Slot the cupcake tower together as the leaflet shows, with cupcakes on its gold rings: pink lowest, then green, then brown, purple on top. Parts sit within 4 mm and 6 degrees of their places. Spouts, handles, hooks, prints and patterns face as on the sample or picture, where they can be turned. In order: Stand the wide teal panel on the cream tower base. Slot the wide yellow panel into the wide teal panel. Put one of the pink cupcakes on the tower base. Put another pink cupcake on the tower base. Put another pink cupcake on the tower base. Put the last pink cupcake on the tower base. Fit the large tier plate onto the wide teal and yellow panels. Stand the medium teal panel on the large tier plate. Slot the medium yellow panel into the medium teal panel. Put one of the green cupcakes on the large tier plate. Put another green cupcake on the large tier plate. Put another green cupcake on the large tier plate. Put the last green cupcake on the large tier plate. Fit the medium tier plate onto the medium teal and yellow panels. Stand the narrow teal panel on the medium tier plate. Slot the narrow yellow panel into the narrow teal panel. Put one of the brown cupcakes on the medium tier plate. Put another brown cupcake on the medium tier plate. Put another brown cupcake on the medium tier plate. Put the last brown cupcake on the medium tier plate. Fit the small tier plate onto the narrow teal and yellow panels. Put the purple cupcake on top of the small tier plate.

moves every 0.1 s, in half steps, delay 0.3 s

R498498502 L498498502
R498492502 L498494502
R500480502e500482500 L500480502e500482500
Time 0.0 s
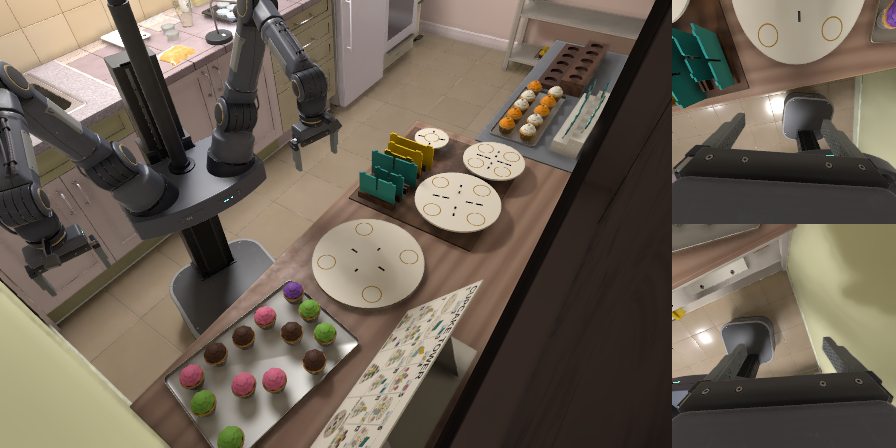C547 R347693397500600500420500440110e315610464 L479690492500600500420500440110e443609558

R500462502e500464498 L500462502e500464500
R500452502e500454500 L498450502e500454500
R498452502e500456500 L498452502e500456500
R498460502e502458498 L498460500e502458498
R498474500e502468498 L500474500e501466496
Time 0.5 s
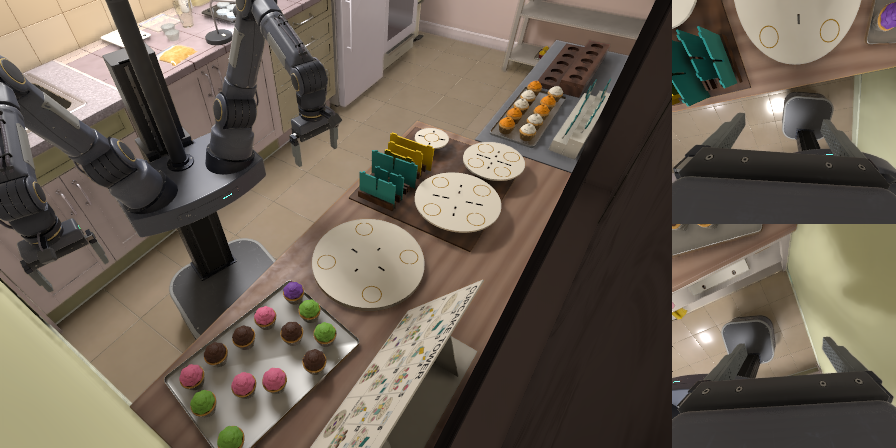C547 R347686397500600500420500440110e315604465 L479684492500600500420500440110e443603558

Le502484498
L498500502
hold
hold
hold
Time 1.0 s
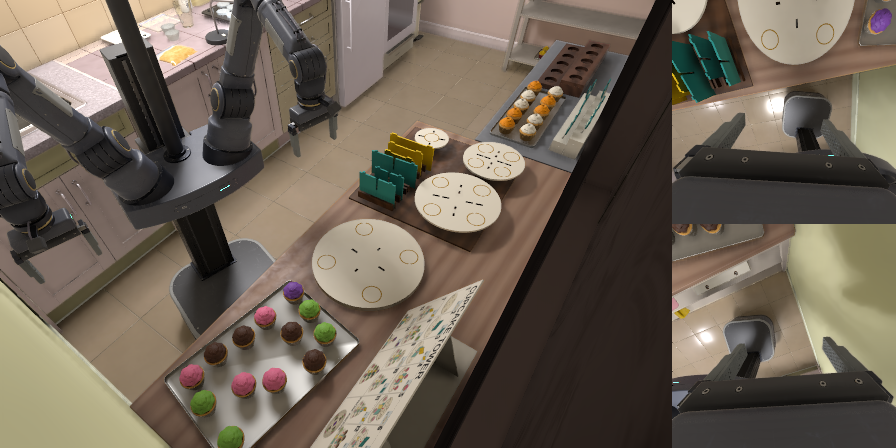C547 R347681397500600500420500440110e315598464 L479678492500600500420500440110e443597558

B502502502
B508509508
B516520517
B525530526
R509498504 L509502504 B532539534
B537545540
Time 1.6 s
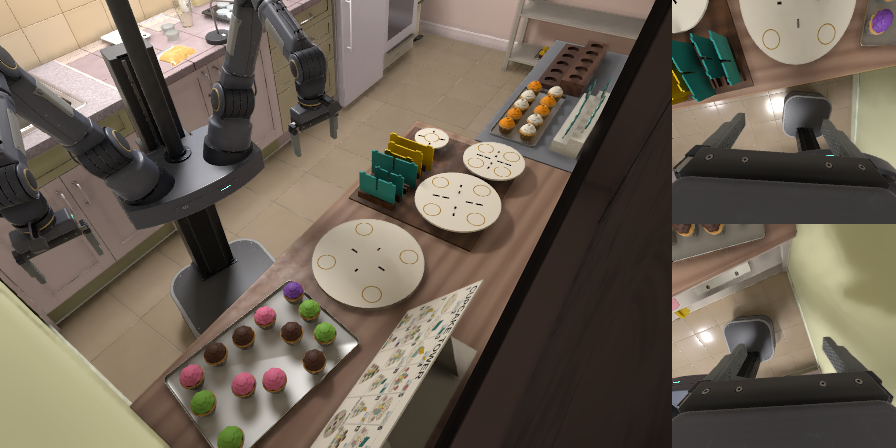C547 R351681396500600500421500439110e321598463 L482678493500600500421500439110e448597559

B538549543
B540551545
B539550543
B538547541
B532540535
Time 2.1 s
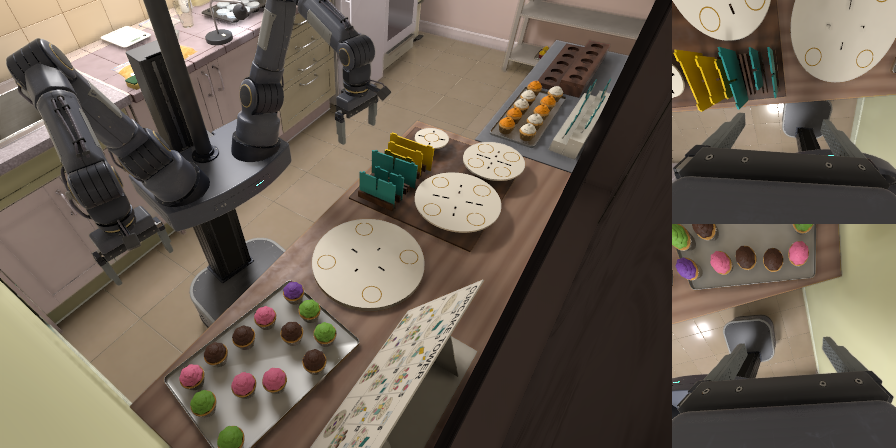C547 R400681396500600500430500428110e362598458 L516678510500600500430500428110e473597571

B526532529
B519523521
B511513512
hold
hold
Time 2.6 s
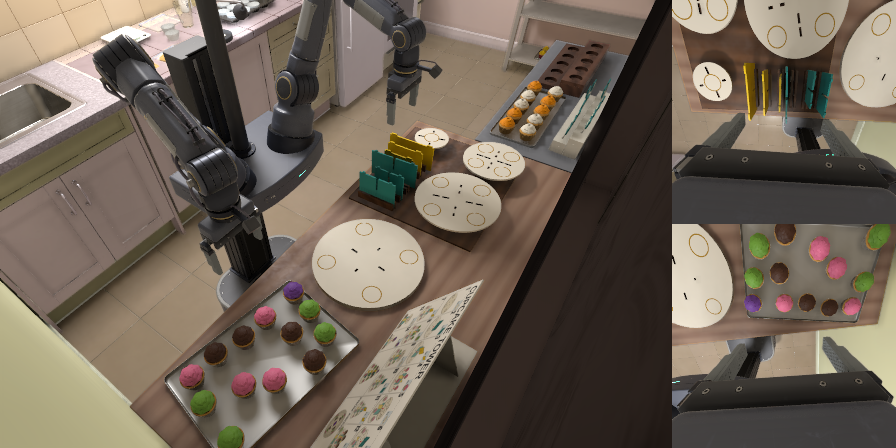C547 R445681403500600500440500420110e396598458 L545678530500600500440500420110e493597585

hold
hold
hold
hold
hold
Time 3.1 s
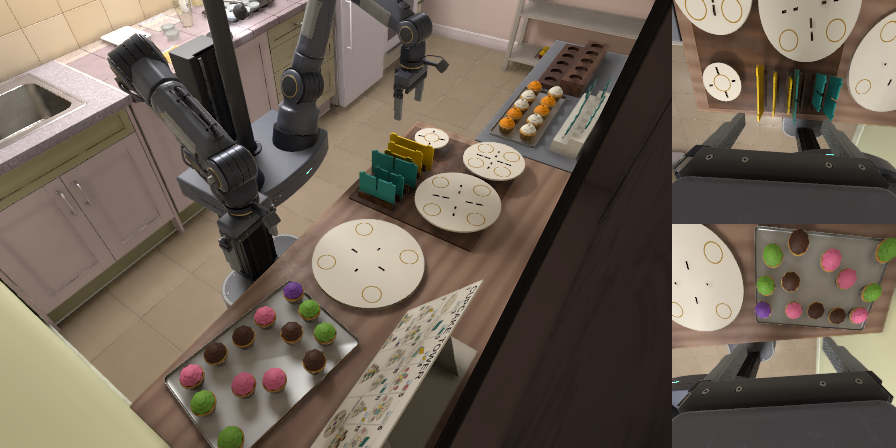C547 R448681403500600500441500419110e398598458 L547678532500600500441500419110e494597585

hold
R500512488500500498460 L496514499498500498460
R502528469498500498460 L491532496497498496460
R504548448497500496460 L486556491496498493460
R507562433495500495500 L481574487494498491460
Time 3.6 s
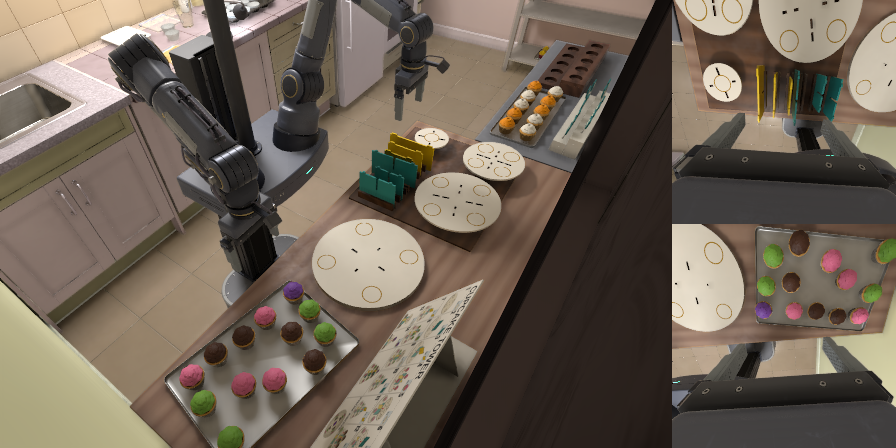C547 R449681402500600500441500419110e399598457 L547679532500600500441500419110e494597585

R507570423495500493460 L477586486492496489460
R509572421495500493500 L477588486491496487460
R507572421495500493500 L477584486491496487460
R507572421492500491500 L479578488492496489470
R509572421492500491500 L482562491493496493500
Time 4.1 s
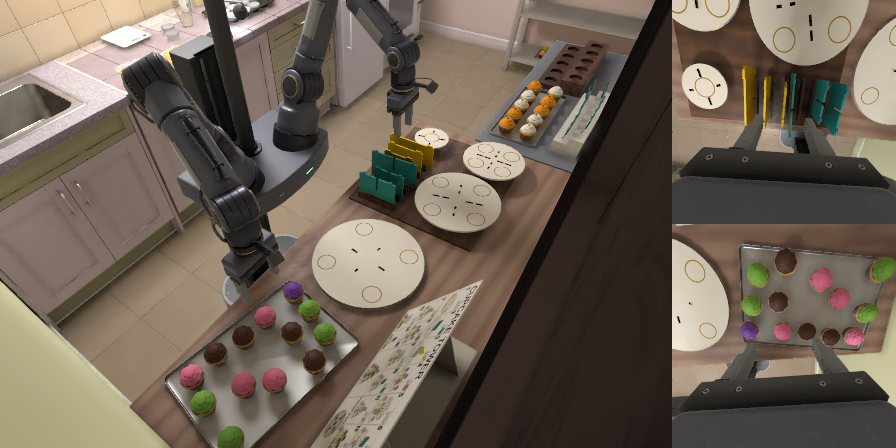C547 R451698385505600497441500419069e408604444 L543698528509599495443501418044e496597583

R509570421495500493500 L487542494495498495500
R509570423495500493500 L493520497
R508568425495500493500
R507554442495500495500
R504536458495500497500
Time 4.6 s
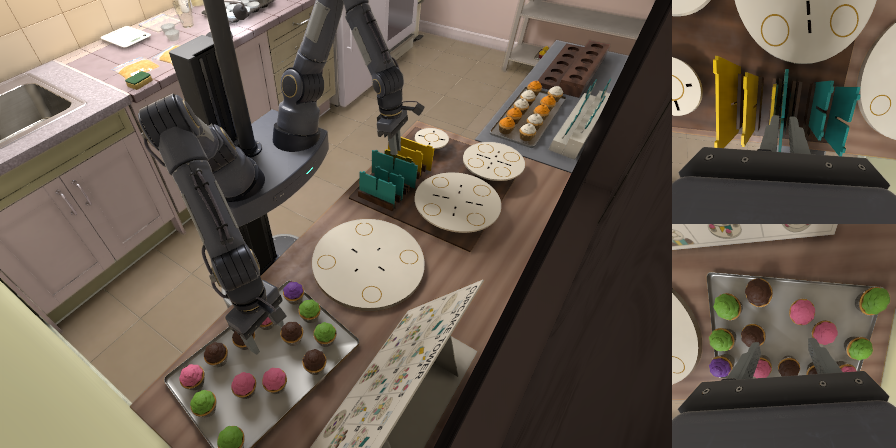C547 R453717364511599493441501419069e415619428 L539713526515598490445500416014e501599577

R502516481
R501504496498500498500
L498500502
hold
hold
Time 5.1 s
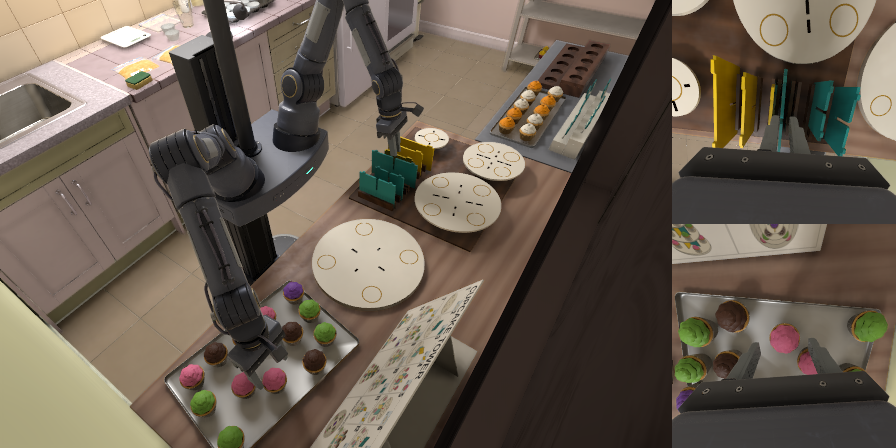C547 R455726354513599490441500419069e417628421 L539713526515598490445500416014e501599577

hold
R498496502 L499498504
R499494504
hold
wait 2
L500510502
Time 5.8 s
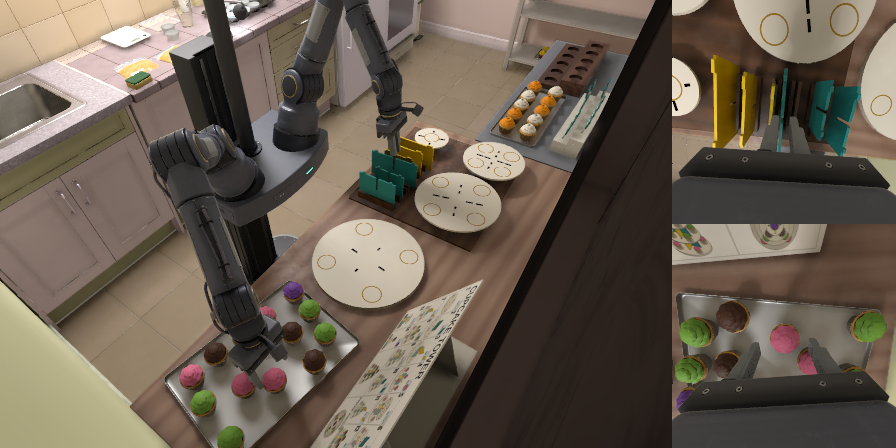C547 R455725354514599490441500419069e417627421 L539713526515598490445500416014e500599577

L500522502
L500528502
L500526502
L498524502
L498526502
L500530502
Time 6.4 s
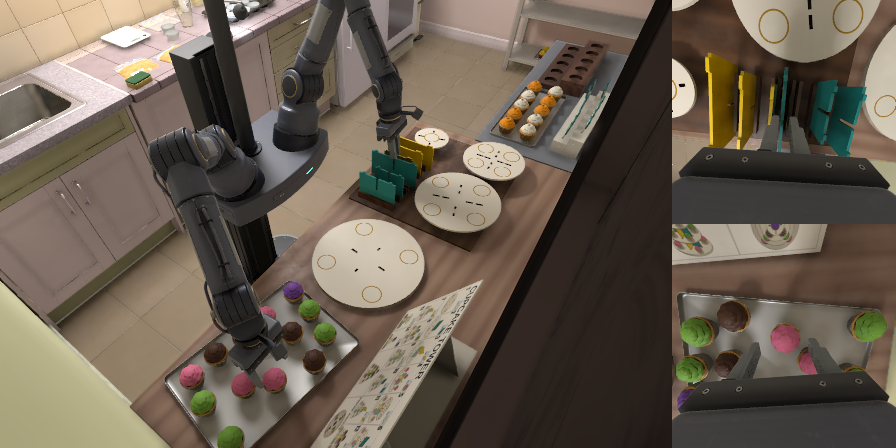C547 R455725354514599490441500419069e417627421 L539717526515598490445500416014e504600574

L500530502
L498518502
hold
L498500502
L500500502500500500486
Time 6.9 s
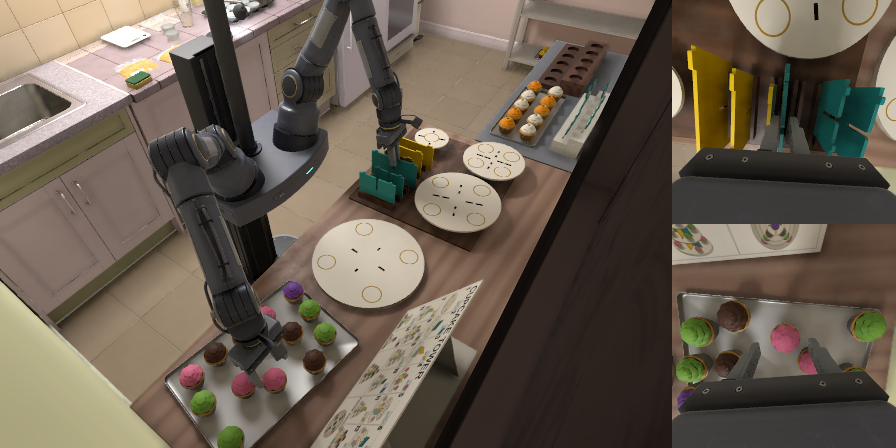C547 R455725354514599490441500419069e417627421 L539725526515598490445500416014e508602569

hold
L498498502
hold
hold
hold
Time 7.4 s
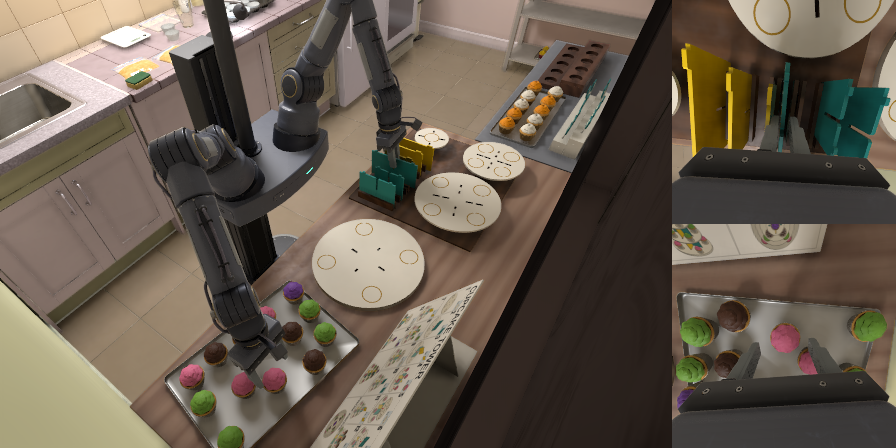C547 R455725354514599490441500419069e417627421 L539725526515598490445500416014e508602569

hold
hold
L500478502
L500454502500502498500
L498430502498508498500
L498414502500516500500
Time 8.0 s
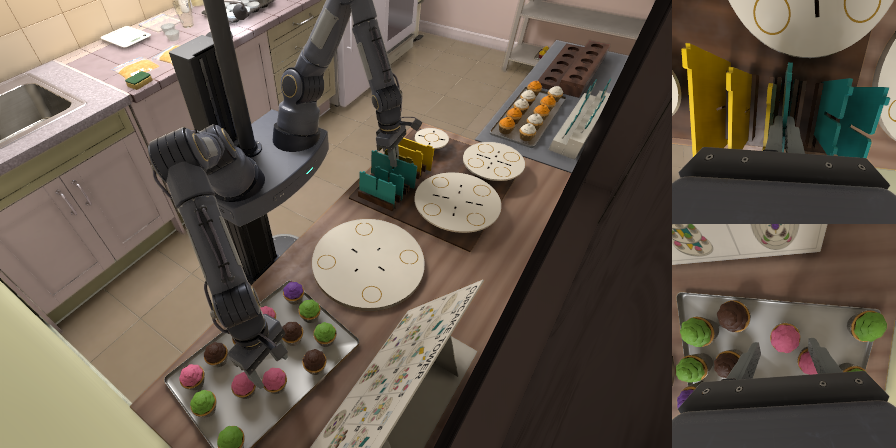C547 R455725354514599490441500419069e417627421 L539723526515598491445500416004e507601570

L498406498500524500500
L496408493500532500500
L492422479500536500500
L487438464500538500500
L479452445500538500500
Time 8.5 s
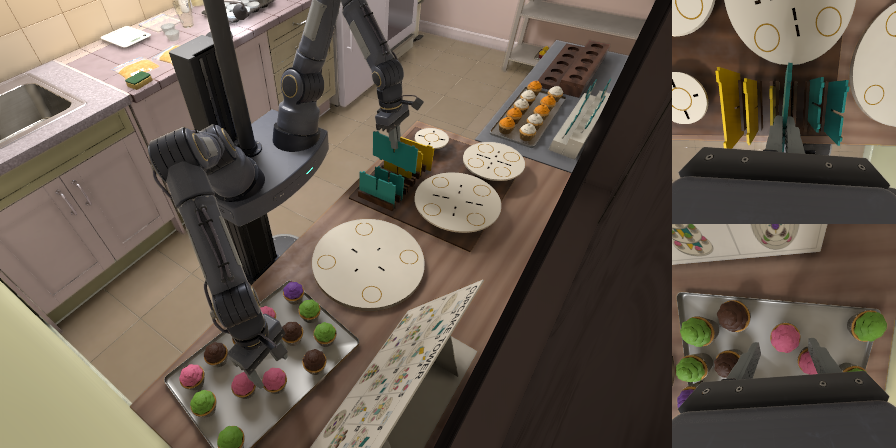C547 R455725355514599490441500419069e417627421 L539702525514598488432500427004e495597584

L477464433500536500500
L473472424500536500500
L471476416500538500500
L468480411500538500500
L468484411498536500500
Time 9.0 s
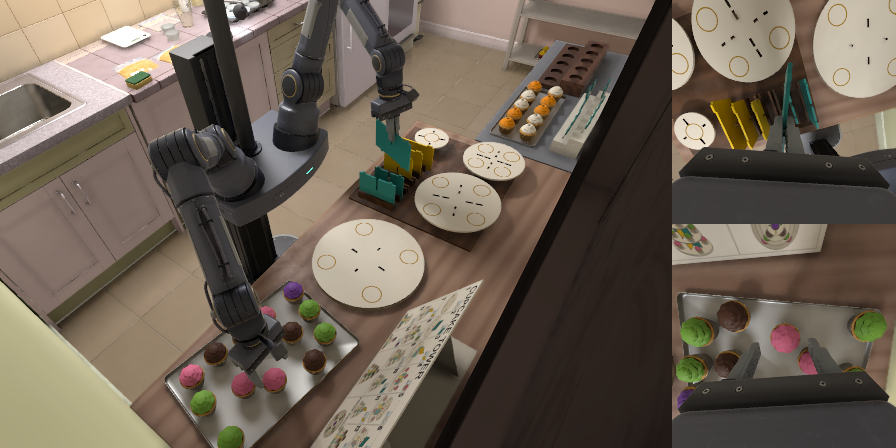C547 R455725354514599490441500419069e417627421 L534690510509598484412501453004e496597581

L466484409498536500500
L468484411500536500500
L468486412500536500500
L469490414498536500500
L469500418498538500500
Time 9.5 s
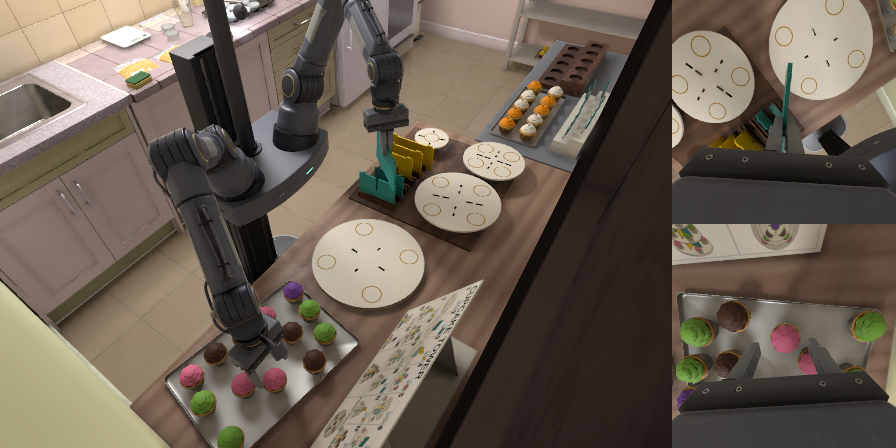C547 R455725354514599490441500419069e417627421 L526686486503598483401500485004e504600567

L473512424500538500500
L476524431500536500500
L477536437498536500500
L478550441498536500500
L479560447498536498500
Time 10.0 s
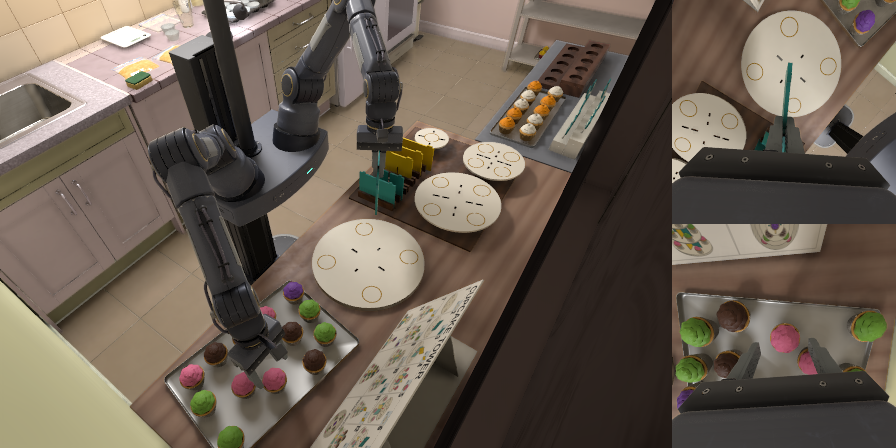C547 R455725354514599490441500419069e417627421 L519687464497599483402500519004e510607549

L482570453498536498500
L483576456500538500500
L484580458500536500500
L484580458500536500500
L487564466498528500500
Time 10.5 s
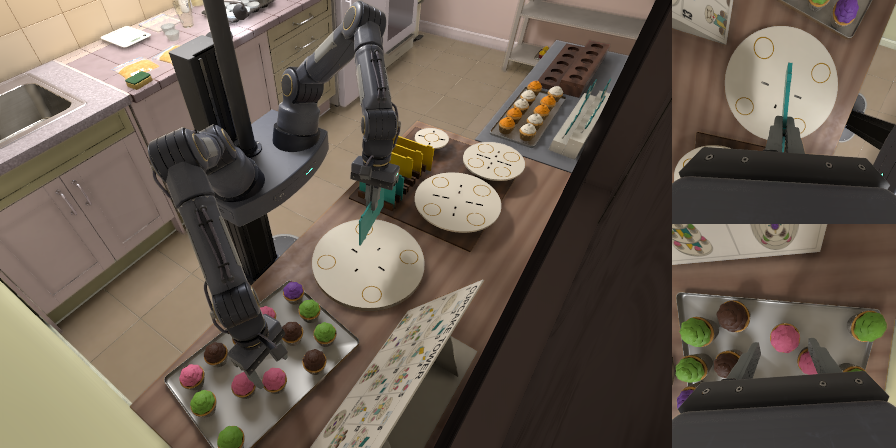C547 R455725354514599490441500419069e417627422 L514704450491598485413500550004e515618533

L491546477498520500500
L494522491498512500500
L498506498
hold
hold
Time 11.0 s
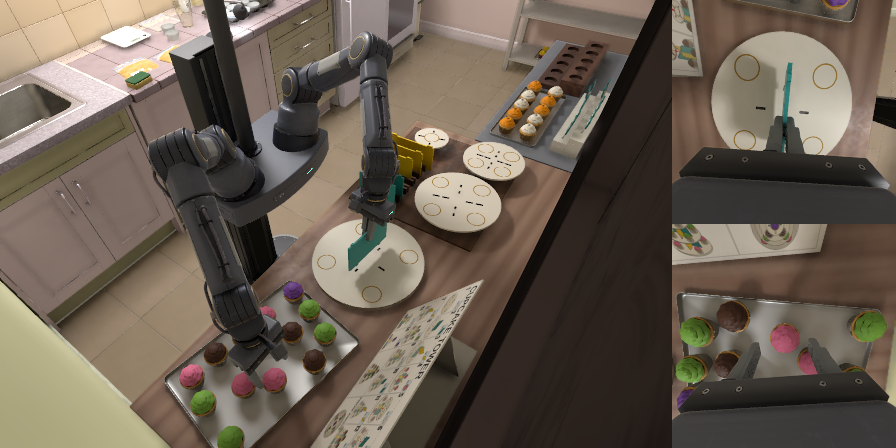C547 R455725354514599490441500419069e417627422 L511719442488598487427500568004e517630522

hold
hold
hold
L499496504
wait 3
L500512502
L500524502500498498500
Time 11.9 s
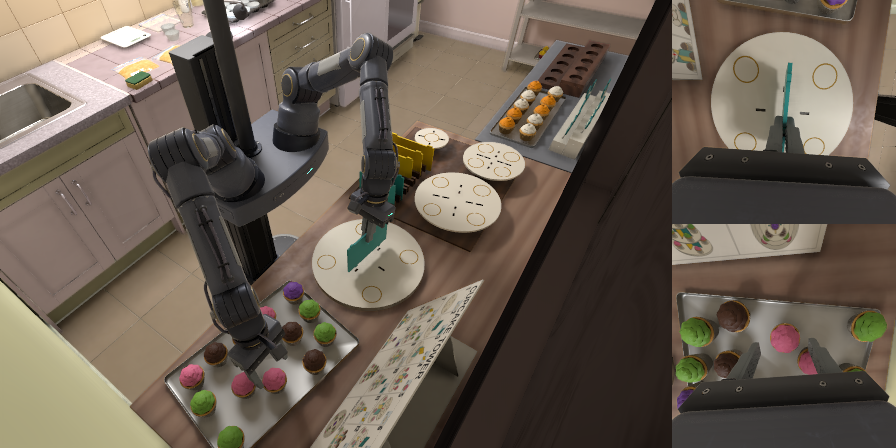C547 R455725354514599490441500419069e417627422 L511719442488598487427500568004e517630522

L500528502
L498518502
L498508502
hold
hold
L500500502500500500510
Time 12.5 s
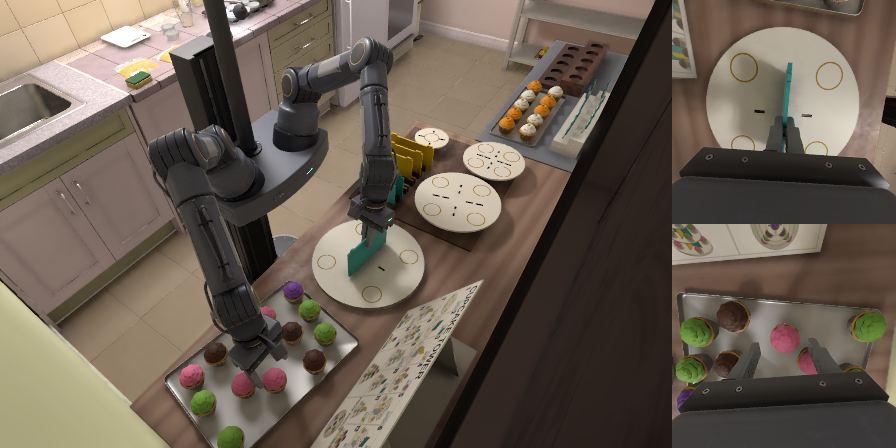C547 R455725354514599490441500419069e417627422 L511724442489598487427501568004e518632520

L501500504500500500506
hold
hold
L498498502
L498498502
L498494502
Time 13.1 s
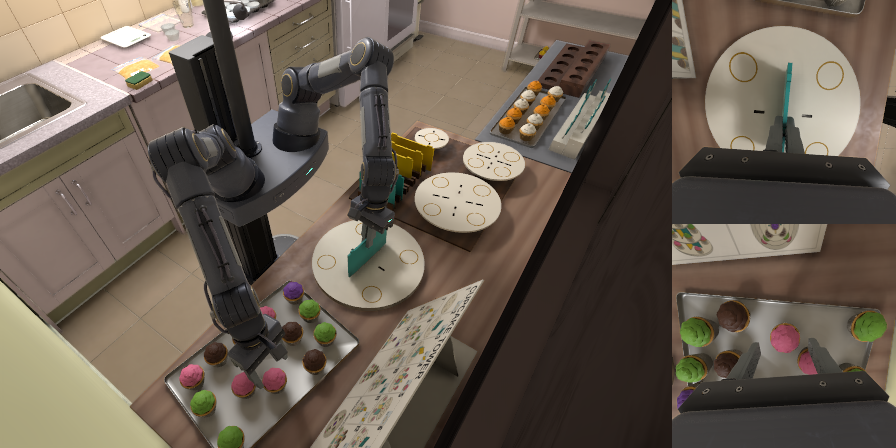C547 R455725354514599490441500419069e417627422 L512724442488598487427500568010e518632520

L500476502
L501456504
L505446517500494500500
L511448535500486500500
L520462559500474500500
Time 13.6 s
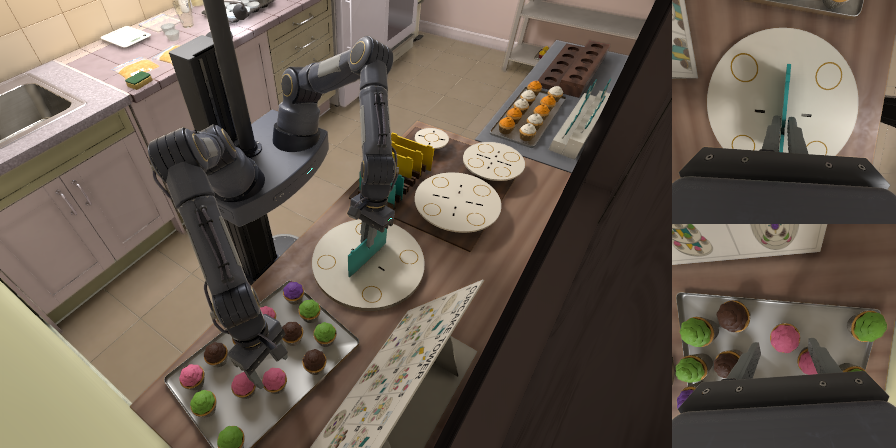C547 R455725354514599490441500419069e417627422 L512720441489598487426500568010e517630521

L528474578500466500500
L534484589500462500500
L534486587500462500504
L534490589500460500500
L532492588500462500500
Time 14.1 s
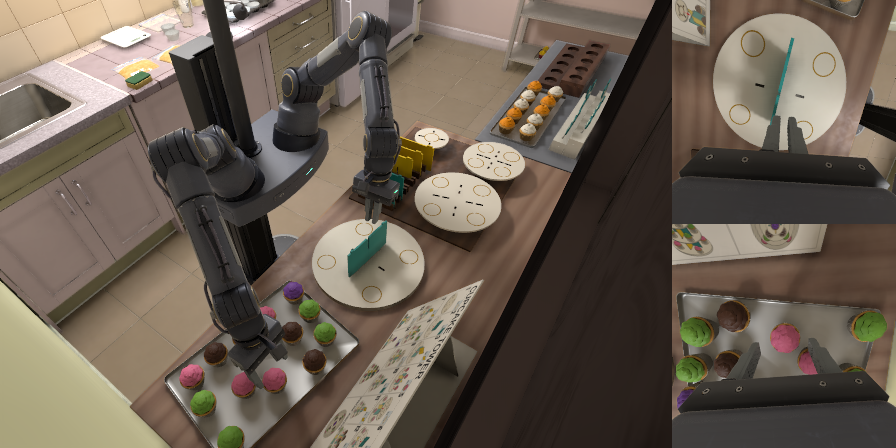C547 R455725355514599490441500419069e417627422 L517711456492598484413501549010e517618536

L534496591500460500500
L532498589500460502500
L532500588500462502500
L532502588500462500500
L534504591500460500500
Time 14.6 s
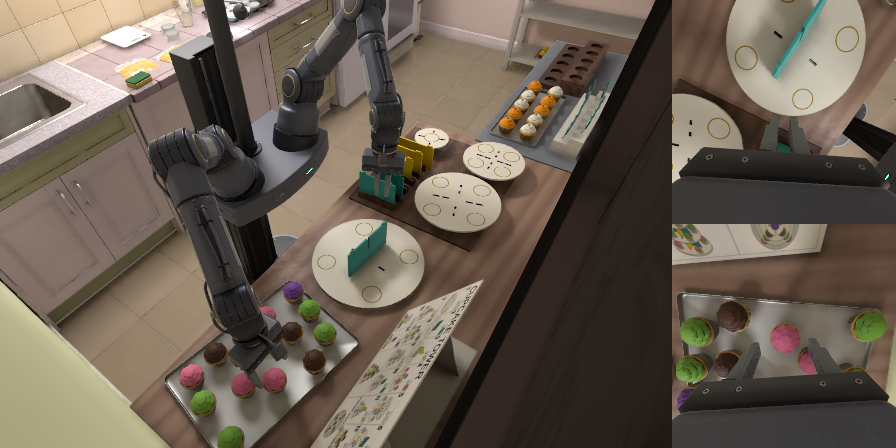C547 R455725354514599490441500419069e417627421 L526710479498598482401501515014e514608554

L532504589500460500500
L534504589500460500500
L532504589500462500500
L532504591500462500500
L532504589500462500500
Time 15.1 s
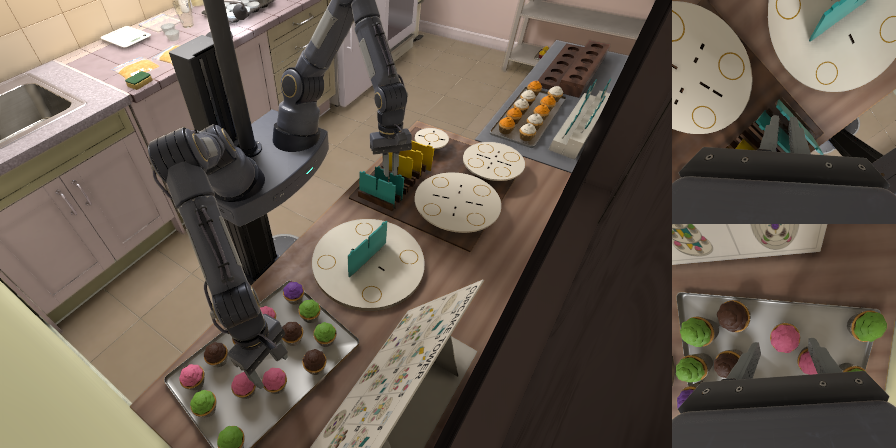C547 R455725354514599490441500419069e417627421 L534711502504598482402500479014e508602568

L532504591502460500500
L532504589502462500500
L534504587500462500500
L532504589500462500500
L532504589500460500500
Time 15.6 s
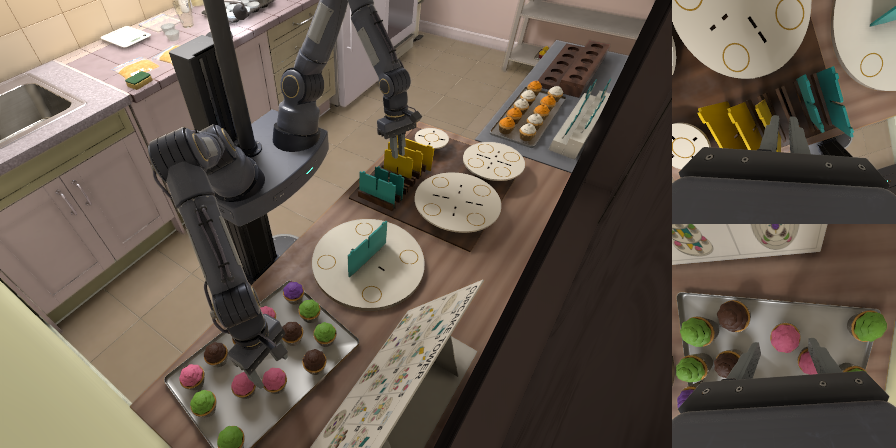C547 R455725355514599490441500419069e417627421 L542712525510598485416500447014e502600579

L529504586500462500500
L527502572500468500500
L519502555500476500500
L511500533
L503500514
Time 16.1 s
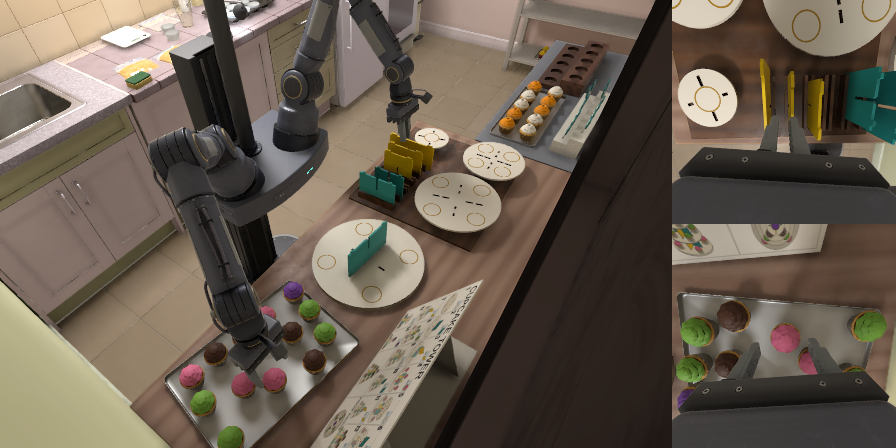C547 R455725355514599490441500419069e417627421 L550713547514598488438500422014e498599586

hold
hold
hold
hold
L498500500
L498500498
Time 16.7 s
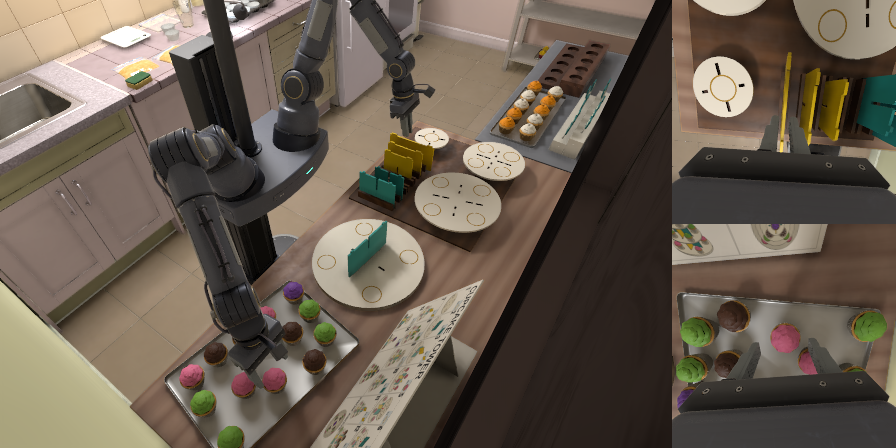C547 R455725355514599490441500419069e417627421 L552714551515598489442500418014e498599587

hold
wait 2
L498512502
L498526502
L500538502
L500542502
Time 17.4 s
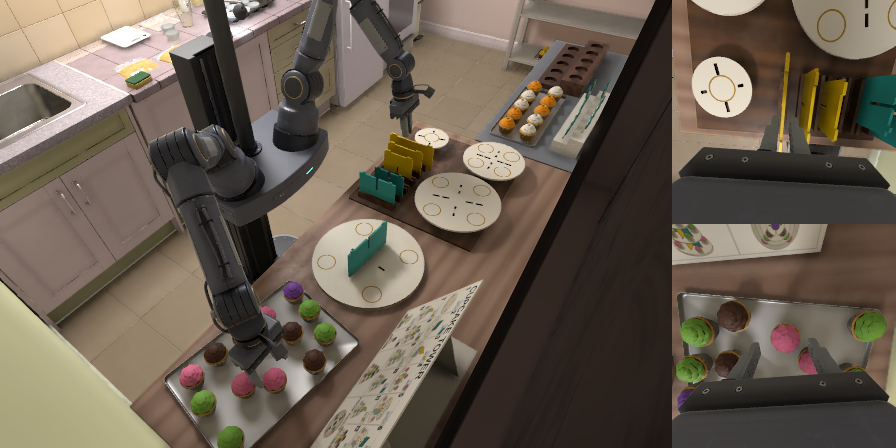C547 R455725355514599490441500419069e417627421 L552714551515598489442500418014e499599586

L498540502
L498530502
L498518502500498500500
hold
L498500502
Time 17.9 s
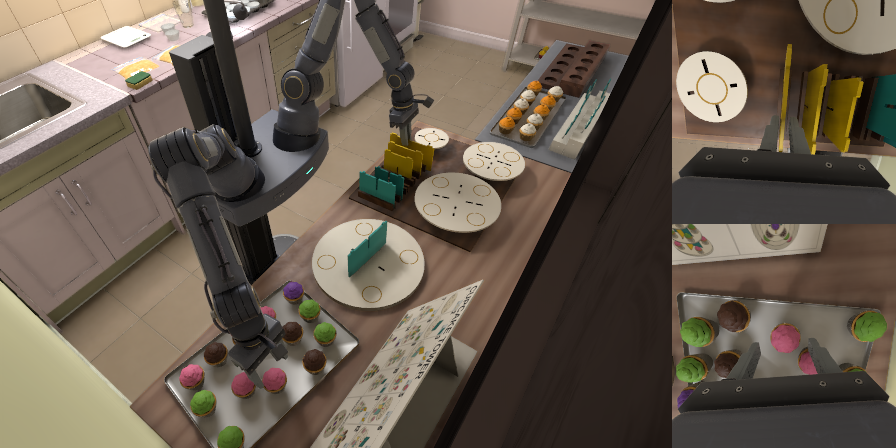C547 R455725355514599490441500419069e417627421 L552724551515598489442500418014e506602582

L498500502500500500486
hold
hold
hold
hold
hold
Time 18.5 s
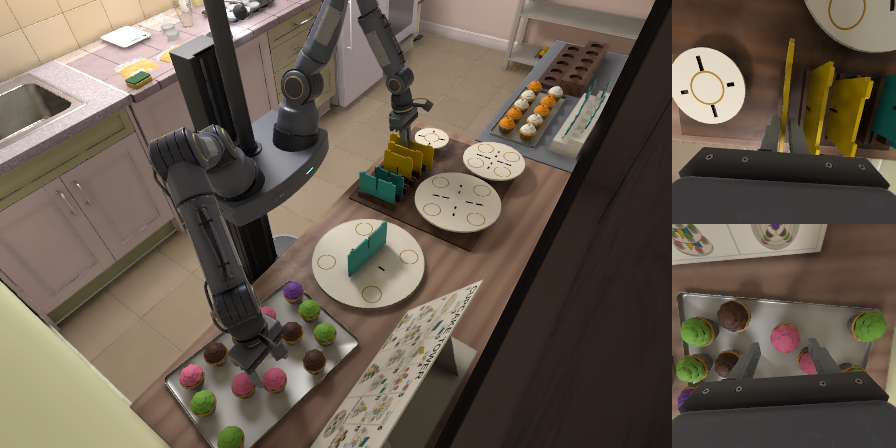C547 R455725355514599490441500419069e417627421 L552725551515598490443500418005e507602581

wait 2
L498474500
L498448500
L498420500
L498402500500502500500
L500386500
L496386493500504500500
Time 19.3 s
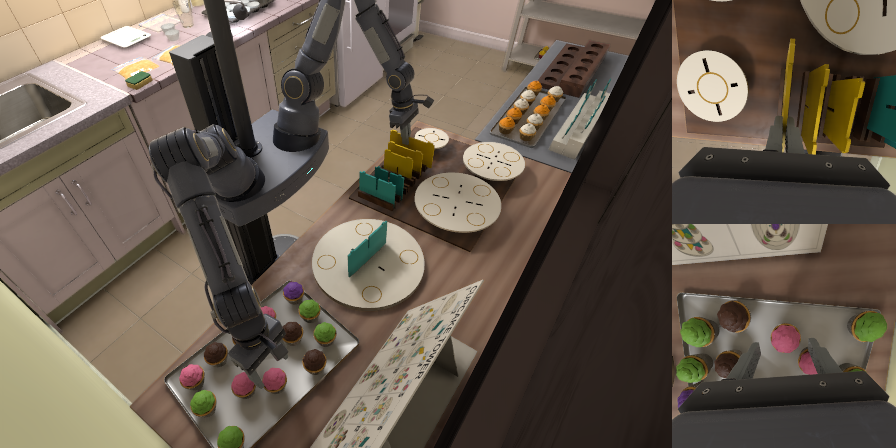C547 R455725355514599490441500419069e417627421 L551719551515598490443500418004e500599585

L486400468500504500500
L473414438500506500500
L462446414
L457474398500504500500
L454494393
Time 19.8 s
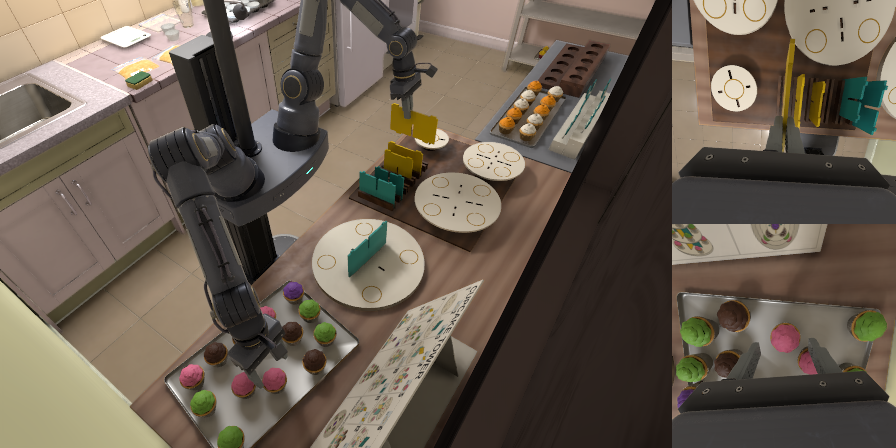C547 R455725355514599490441500419069e417628421 L550691546515598489441500420004e485596593

L451500389498504500500
L451502389498504500500
L452504391498504500500
L454504391498504500500
L454504393e537510427
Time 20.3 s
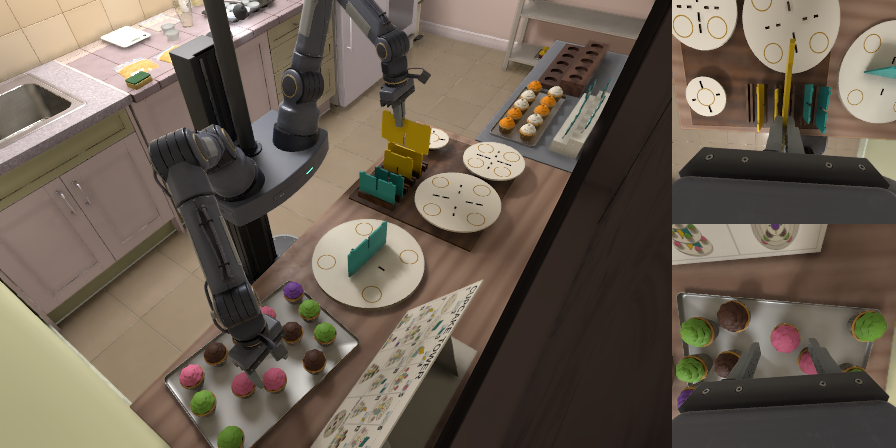C547 R455725354514599490441500419069e417627421 L539686519514598489438500422004e493596584

L452504391500504500500
L452506393
L455508395498504498500
L455512395
L455518395498504500500
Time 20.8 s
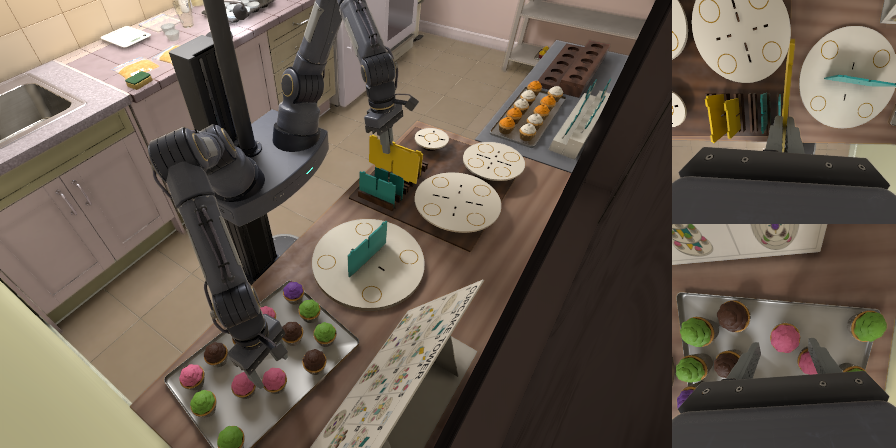C547 R455725354514599490441500419069e417627421 L527688489514598489435501424004e502599563

L454524393
R500498502 L457528398498504500500
L459530404
L467526425
L475520444498502498500
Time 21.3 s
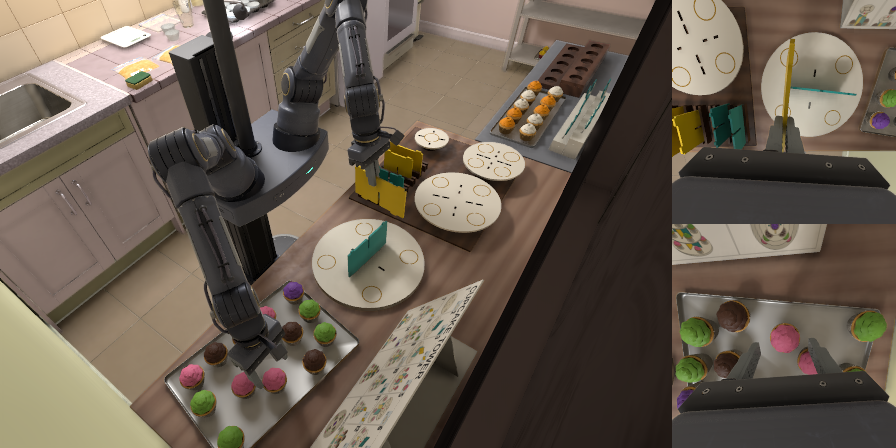C547 R455725354514599490441500419069e417627421 L516693461513598489434500425004e502607538

L488510472
hold
hold
hold
hold
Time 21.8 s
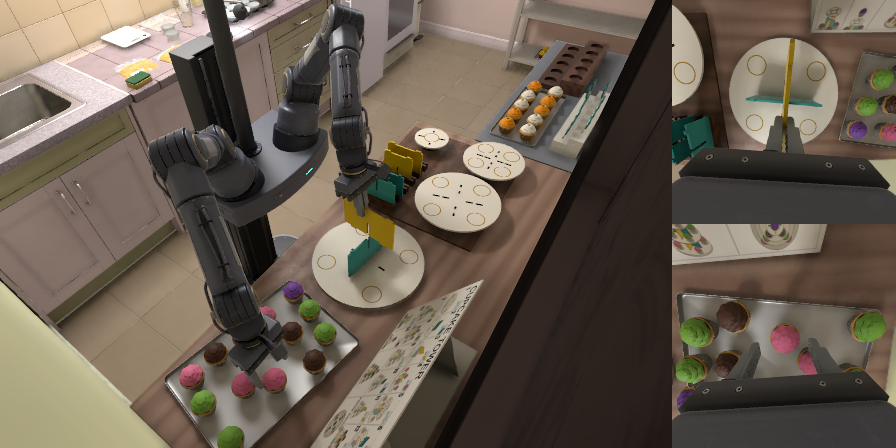C547 R455725354514599490441500419069e417627422 L509698445514598488432500426004e500613526

hold
L501498504
L501498506
hold
hold
hold
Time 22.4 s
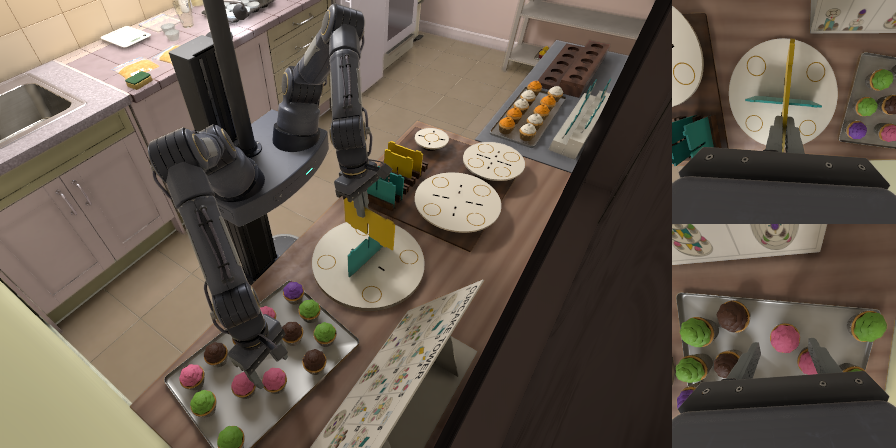C547 R455725354514599490441500419069e417627421 L509698445514598487432500426004e500612526

L498514502
L498532502500502502500
L499548504
L501552504
L499556504
L499560504
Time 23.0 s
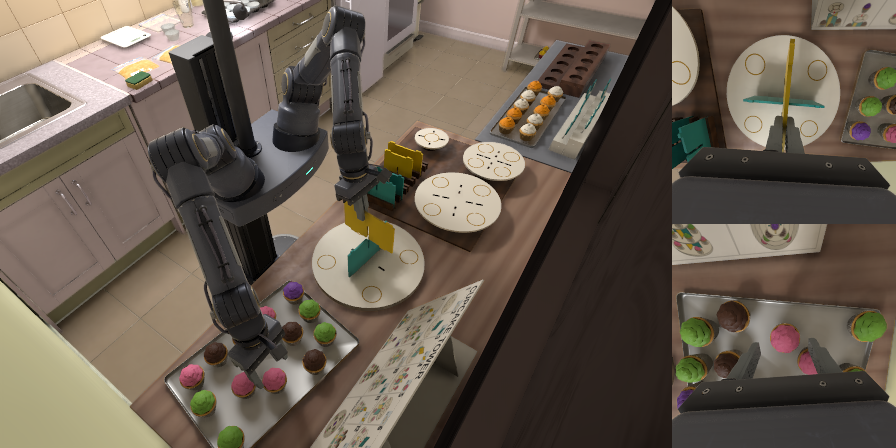C547 R455725354514599490441500419069e417627421 L509704445513598488432500427004e501614525

L499560504e509528476
L499558504e510528478
L499550504e508524478
L499538504
L499528504
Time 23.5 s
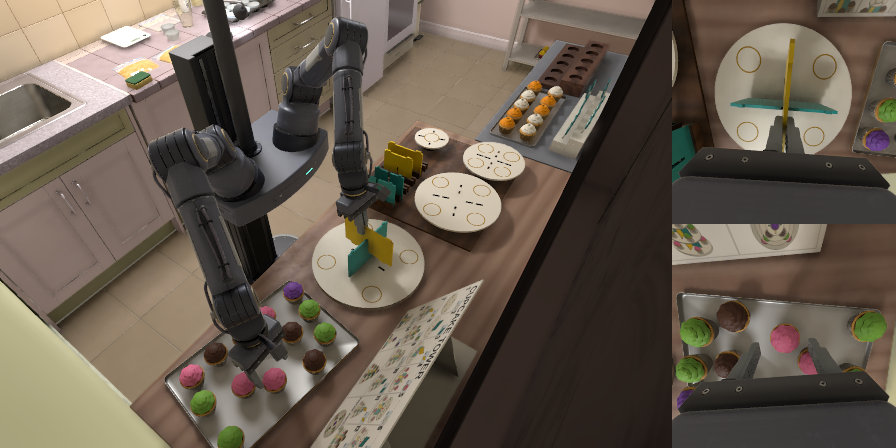C547 R455725354514599490441500419069e417628421 L509718445513598487432500427004e502619520

L499524504
L501514504
hold
hold
hold
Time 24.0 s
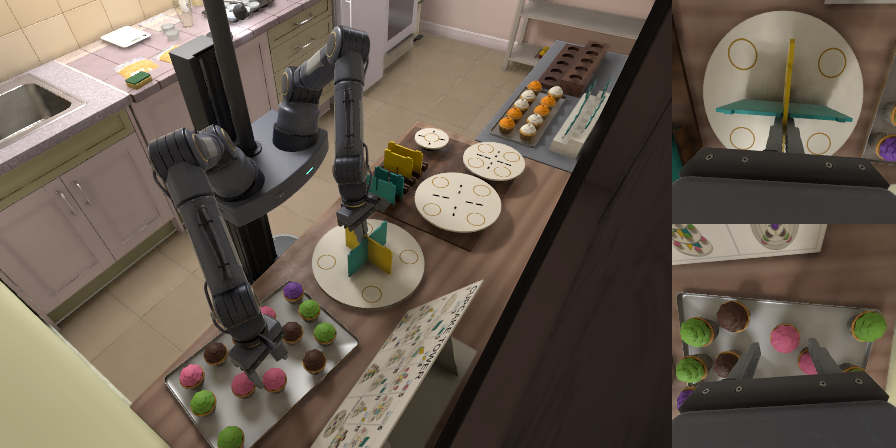C547 R455725354514599490441500419069e417627421 L509725445513598487432500427004e503622517

L499506504500500500510
L499506504500500500509
hold
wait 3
L498484502
L500466502
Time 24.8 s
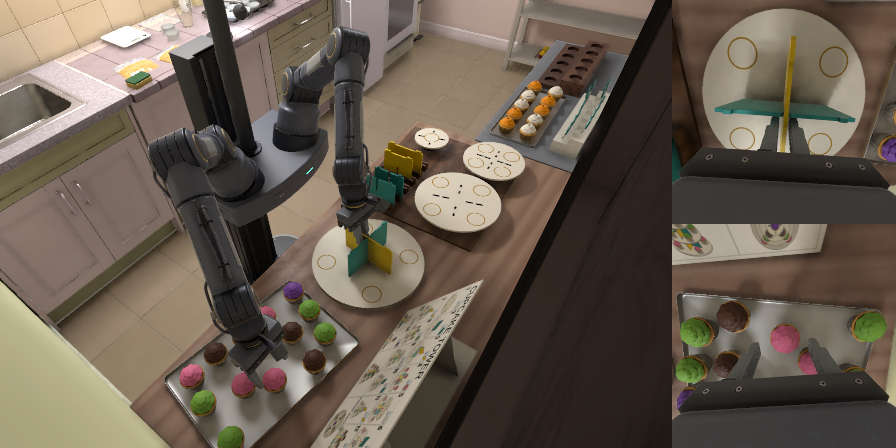C547 R455725354514599490441500419069e417627421 L509726446513598488432500427013e503622517

L500448510
L500436529
L499440555
L498454584
L498464604
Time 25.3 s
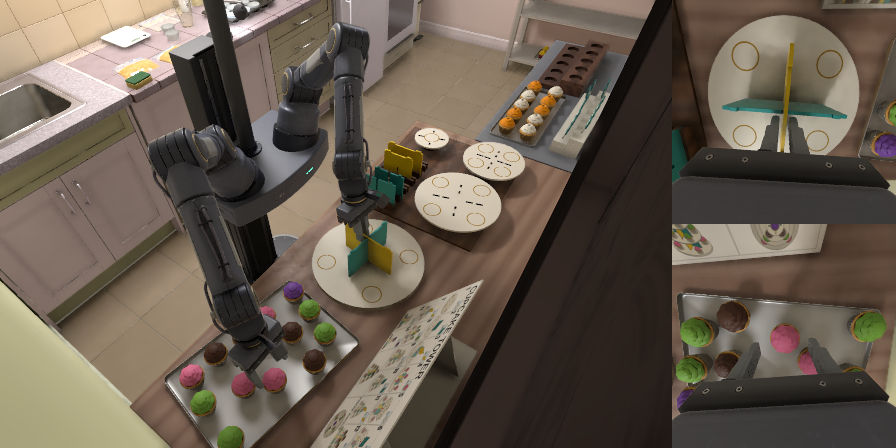C547 R455725354514599490441500419069e417627421 L509718447513598487432500427013e502617522

L498468613
L498468613
L498470611
R500506502 L497470609
R500522502 L497470609
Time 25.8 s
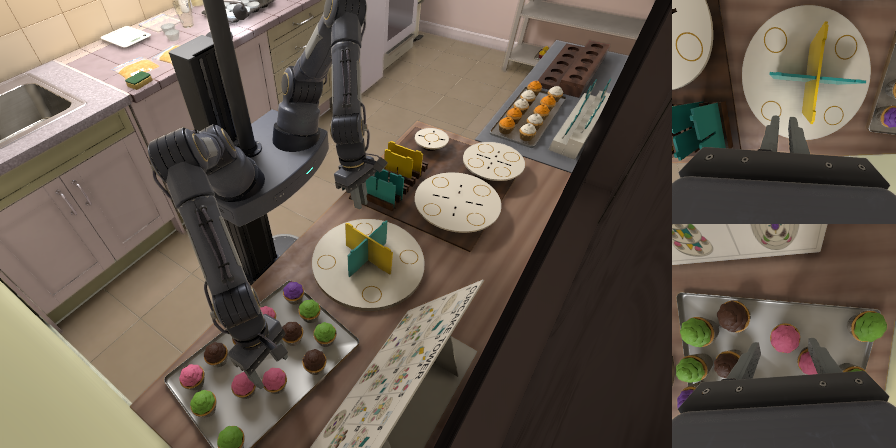C547 R455725354514599490441500419069e417627421 L509707470513598487431499427013e501603545

R500538502500500500497 L499470610
R498548502500500500496 L498468613
R498548502 L498468611
R500542502 L497470607
R502530502 L499474596
